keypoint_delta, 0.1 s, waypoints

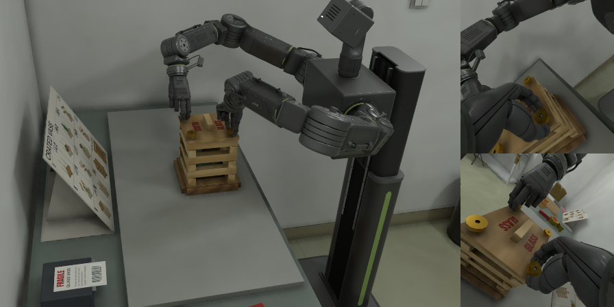R -104 734 1394, 0 100 2, 21 1 -98, 21, tips 13 22 104, 20 56 105, 5 55 105, -8 34 53, -18 33 49. L 44 730 1305, 1 100 -2, 28 -2 -96, 30, tips 12 -18 104, 20 -60 105, 6 -61 105, -8 -35 49, -18 -34 44. Base. Camera 1788, 3 53 85, 100 -5 0

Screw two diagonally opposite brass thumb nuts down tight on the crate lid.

R500499501529501475473501521t501511498i499494498m500496499r500500498l500500497 L503498499537501536459500470t500500500i500500500m500499500r500501505l501502505 B500500500
